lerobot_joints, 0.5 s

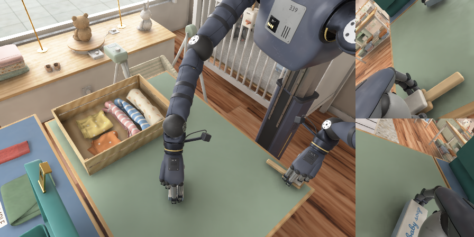R joints 56 -13 -83 35 72 -35 -22, 559 189 835, 0 1 -100, 43 90 1, 75, tips 15 0 124, 23 90 125, 7 91 125, -10 42 56, -22 42 51. L joints 24 73 -120 131 -38 -80 132, 158 311 826, 0 1 -100, -95 -31 0, 38, tips 15 -19 124, 23 -72 125, 6 -72 125, -10 -42 56, -22 -41 51. Torso joints 814. Base. Camera 749 553 1604, -31 -62 -72, -91 41 3
{"right_j1.pos": 55.7, "right_j2.pos": -13.2, "right_j3.pos": -83.2, "right_j4.pos": 35.0, "right_j5.pos": 71.8, "right_j6.pos": -35.5, "right_j7.pos": -21.5, "right_grip.pos": 79, "right_thumb_x.pos": 15.0, "right_thumb_y.pos": 0.0, "right_thumb_z.pos": 124.2, "right_index_x.pos": 23.4, "right_index_y.pos": 90.2, "right_index_z.pos": 125.3, "right_middle_x.pos": 6.7, "right_middle_y.pos": 90.7, "right_middle_z.pos": 125.4, "right_ring_x.pos": -10.1, "right_ring_y.pos": 42.3, "right_ring_z.pos": 56.2, "right_little_x.pos": -21.8, "right_little_y.pos": 41.5, "right_little_z.pos": 51.4, "left_j1.pos": 24.1, "left_j2.pos": 72.5, "left_j3.pos": -120.5, "left_j4.pos": 131.1, "left_j5.pos": -37.8, "left_j6.pos": -80.2, "left_j7.pos": 132.3, "left_grip.pos": 39, "left_thumb_x.pos": 15.0, "left_thumb_y.pos": -19.5, "left_thumb_z.pos": 124.4, "left_index_x.pos": 23.5, "left_index_y.pos": -72.0, "left_index_z.pos": 125.5, "left_middle_x.pos": 6.2, "left_middle_y.pos": -72.1, "left_middle_z.pos": 125.1, "left_ring_x.pos": -10.0, "left_ring_y.pos": -42.1, "left_ring_z.pos": 56.1, "left_little_x.pos": -21.8, "left_little_y.pos": -41.0, "left_little_z.pos": 51.1, "t1.pos": 814.5, "forward.pos": 0.0, "left.pos": 0.0, "turn_left.pos": 0.0}

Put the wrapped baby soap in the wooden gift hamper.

{"right_j1.pos": 57.2, "right_j2.pos": -11.3, "right_j3.pos": -83.6, "right_j4.pos": 40.0, "right_j5.pos": 69.8, "right_j6.pos": -37.4, "right_j7.pos": -17.0, "right_grip.pos": 63, "right_thumb_x.pos": 15.4, "right_thumb_y.pos": 13.9, "right_thumb_z.pos": 124.9, "right_index_x.pos": 22.8, "right_index_y.pos": 82.6, "right_index_z.pos": 125.5, "right_middle_x.pos": 6.6, "right_middle_y.pos": 85.5, "right_middle_z.pos": 125.2, "right_ring_x.pos": -10.6, "right_ring_y.pos": 41.8, "right_ring_z.pos": 56.7, "right_little_x.pos": -21.2, "right_little_y.pos": 40.7, "right_little_z.pos": 52.1, "left_j1.pos": 24.4, "left_j2.pos": 74.4, "left_j3.pos": -120.3, "left_j4.pos": 133.7, "left_j5.pos": -38.0, "left_j6.pos": -80.3, "left_j7.pos": 131.0, "left_grip.pos": 24, "left_thumb_x.pos": 16.0, "left_thumb_y.pos": -31.5, "left_thumb_z.pos": 122.4, "left_index_x.pos": 22.8, "left_index_y.pos": -65.5, "left_index_z.pos": 124.4, "left_middle_x.pos": 6.0, "left_middle_y.pos": -66.4, "left_middle_z.pos": 123.5, "left_ring_x.pos": -10.3, "left_ring_y.pos": -42.0, "left_ring_z.pos": 56.3, "left_little_x.pos": -21.0, "left_little_y.pos": -40.2, "left_little_z.pos": 51.7, "t1.pos": 814.5, "forward.pos": 0.0, "left.pos": 0.0, "turn_left.pos": 0.0}
